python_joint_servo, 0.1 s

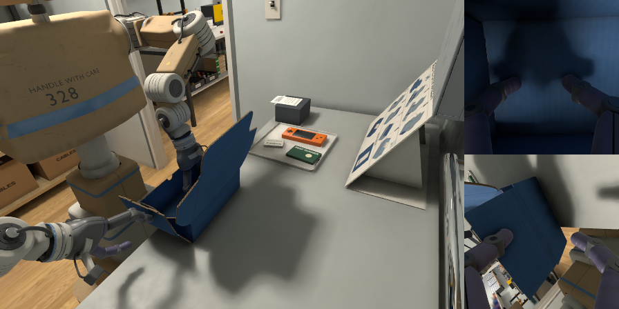R joints 86 53 -105 93 -32 31 -101, 427 -185 92, 5 78 -63, -48 -53 -70, 67, tips 0 -41 146, 0 42 146. L joints 96 -4 -117 87 -64 -9 -86, 416 57 19, 25 1 -97, 3 -100 0, 46, tips 0 31 146, 0 -31 146. Torso joints 463. Base. Camera 838 -388 525, -48 69 -54, 85 53 -8
right.servo_j([1.495, 0.925, -1.834, 1.617, -0.555, 0.536, -1.764])
right.gripper.move(0.067)
right.move_thumb(0.000, -0.041, 0.146)
right.move_index(0.000, 0.042, 0.146)
left.servo_j([1.679, -0.075, -2.040, 1.521, -1.116, -0.156, -1.506])
left.gripper.move(0.046)
left.move_thumb(0.000, 0.031, 0.146)
left.move_index(0.000, -0.031, 0.146)
torso.move(0.463)
base.move(0.000, 0.000, 0.000)

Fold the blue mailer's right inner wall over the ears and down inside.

right.servo_j([1.387, 0.940, -1.817, 1.580, -0.326, 0.505, -2.034])
right.gripper.move(0.069)
right.move_thumb(0.000, -0.043, 0.146)
right.move_index(0.000, 0.041, 0.147)
left.servo_j([1.666, -0.075, -2.048, 1.517, -1.108, -0.159, -1.510])
left.gripper.move(0.054)
left.move_thumb(0.000, 0.034, 0.146)
left.move_index(0.000, -0.036, 0.148)
